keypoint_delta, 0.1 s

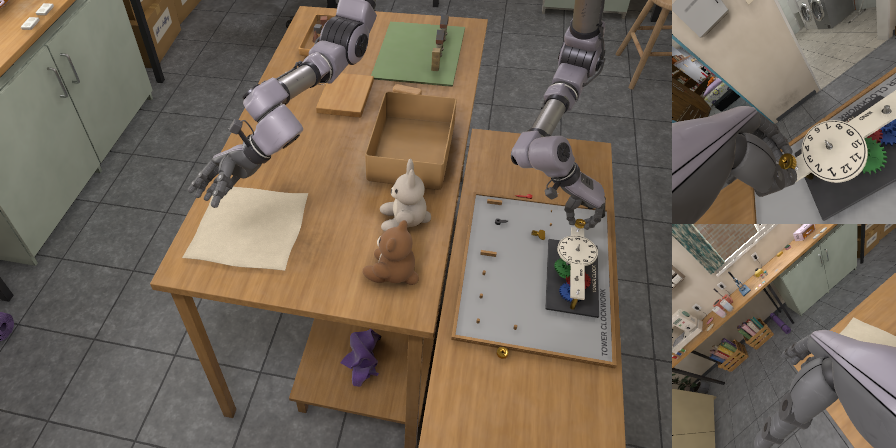R -338 951 956, -55 49 -68, -54 40 74, 96, tips 15 -12 123, 26 105 124, 5 106 125, -16 106 122, -40 102 103. L 520 1196 1054, 0 100 0, -97 0 24, 18, tips 14 -30 124, 22 -63 125, 5 -63 126, -12 -43 56, -28 -40 51. Base. Camera 1305, -5 74 67, 100 6 0

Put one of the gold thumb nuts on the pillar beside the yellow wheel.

Rt500500500 L500505500514500497486500503t503479493i499511497m500510495r500500500l500500500 B500500500
